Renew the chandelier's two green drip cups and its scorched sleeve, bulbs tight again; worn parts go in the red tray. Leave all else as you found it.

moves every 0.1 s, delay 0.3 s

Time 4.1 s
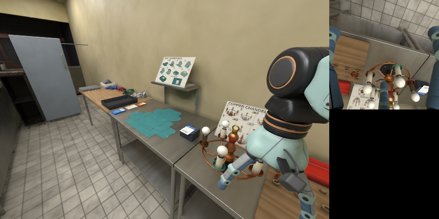C524 R555569295500600501448499586142t500418647i571541647m429541647e541525211 E559524

hold
E491504
E469515
E437531
E404547
E376560
E361567
E357568
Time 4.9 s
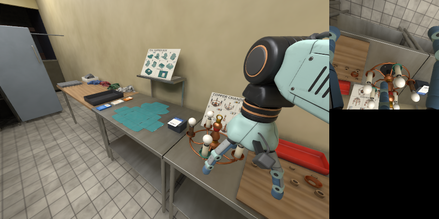C530 R538567306499600501431499573142t500418647i571541647m429541647e543523221 E546530

E367564
E388554
E420539
hold
hold
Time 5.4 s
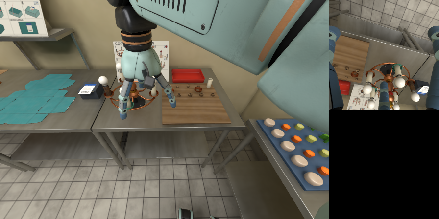C550 R476559314499600500400499509142t500418647i571541647m429541647e536515253 E505550

hold
hold
hold
hold
hold
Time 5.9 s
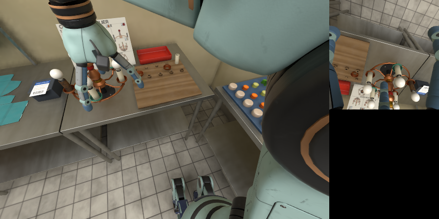C554 R463557310499600500400499493142t500418647i571541647m429541647e531513259 E496554

R500499500
R500495500e500495499
R500488500e500488499
R500482500e499482499
R500477500e499480499
R500472500e498480500
R500475501e498480500
R500479501e500479500
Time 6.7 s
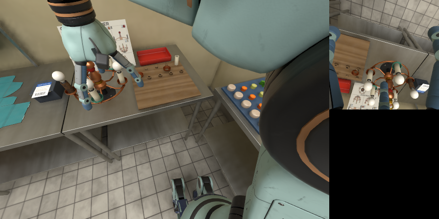C554 R463556311499600500400499493142t500418647i571541647m429541647e531513260 E496554

R500479501e500478499
R500478500e500477499
R500477500e500477499
R500478500e501476499
R500478501501500500500e501476499
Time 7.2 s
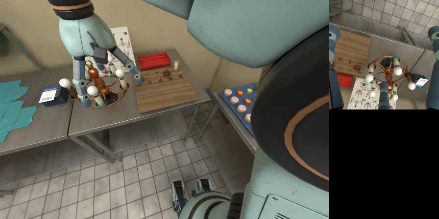C554 R463554311499600500400499493142t500418647i571541647m429541647e530513261 E496554

R500479501e501475499
R500480500500500500500e501475499
R500482500e501474499
R500488500e502474498
R500495499499500500500e502483499
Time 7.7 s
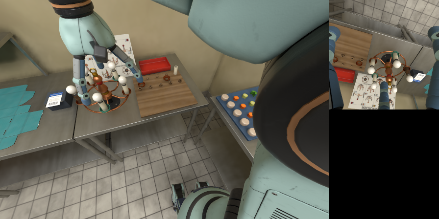C554 R463554312499600501400499493142t500418647i571541647m429541647e530512261 E496554

hold
hold
hold
hold
hold
